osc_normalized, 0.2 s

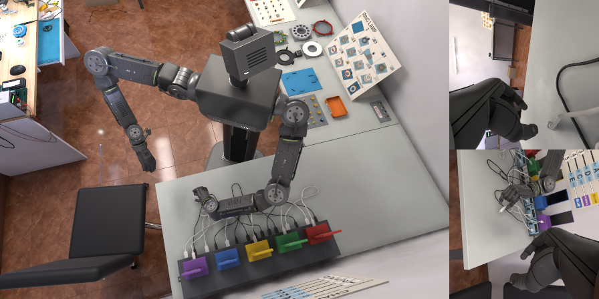R 337 -341 966, 39 -18 -90, 42 91 0, 15, tips 13 20 105, 13 59 105, 6 37 62, -8 34 55, -18 33 50. L 370 -105 828, 19 -59 -79, 95 30 0, 16, tips 12 -20 105, 13 -59 105, 5 -37 62, -8 -34 55, -18 -32 50. Base. Camera 585 119 2103, -36 -12 -93, -30 95 -1

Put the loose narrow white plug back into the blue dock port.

[0.004, 0.014, -0.001, 0.035, 0.019, -0.007, 0.62, 0.000, 0.000, 0.000, 0.000, 0.000, 0.000, 0.000, 0.000, 0.000, 0.000, 0.000, 0.000, 0.000, 0.000, 0.000, -0.011, 0.009, 0.038, 0.000, 0.000, 0.000, 0.61, 0.000, 0.000, 0.000, 0.000, 0.000, 0.000, 0.000, 0.000, 0.000, 0.000, 0.000, 0.000, 0.000, 0.000, 0.000, 0.000, 0.000, 0.000]
